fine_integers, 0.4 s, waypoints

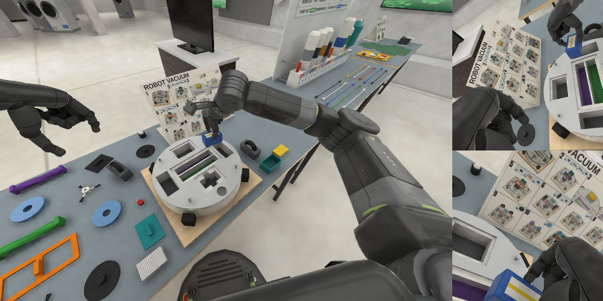R 505 -51 1006, -5 2 -100, 95 31 -4, 18, tips 16 24 124, 15 70 125, 6 45 62, -10 43 56, -22 42 51. L 377 239 1157, 0 1 -100, -82 57 1, 40, tips 15 -9 125, 15 -84 125, 6 -44 74, -10 -40 66, -21 -39 60. Base. Head -12 46. Camera 91 -18 1377, 65 -14 -75, -20 -98 1
50499,-5093,100638,-18150,-25029,240,1835,1560,2423,12419,1478,7022,12535,638,4495,6227,-1007,4321,5570,-2198,4213,5055,37745,23948,115734,14520,-27850,-100,3980,1528,-908,12473,1496,-8416,12545,603,-4361,7432,-984,-4030,6624,-2121,-3930,5999,0,0,0,-2009,8003

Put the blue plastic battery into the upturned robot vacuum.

50650,-4827,100631,-18156,-25041,294,304,1560,4623,11819,1844,4838,11919,638,4497,6218,-1020,4346,5559,-2121,4126,5124,37918,24253,115624,14526,-27845,-58,4030,1532,-917,12480,1541,-8371,12559,604,-4381,7417,-974,-4046,6623,-2119,-3891,6050,-219,-304,-152,-2004,8001
